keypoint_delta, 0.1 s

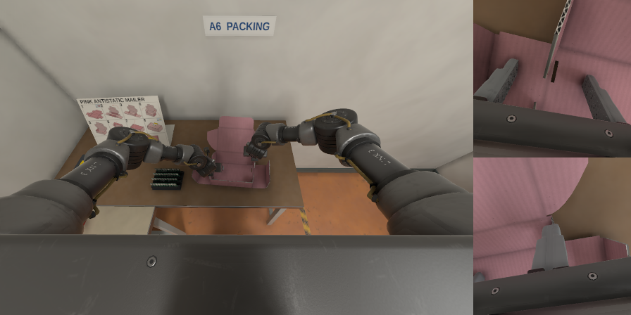R 92 732 483, 4 89 45, 100 0 -8, 0. L -127 801 440, 4 88 47, 100 0 -8, 84. Base. Head 0 58. Camera 1619, 0 85 53, 100 0 0

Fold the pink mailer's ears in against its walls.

R495507478499499503499499503 L498515496503496507494496505 B500500500
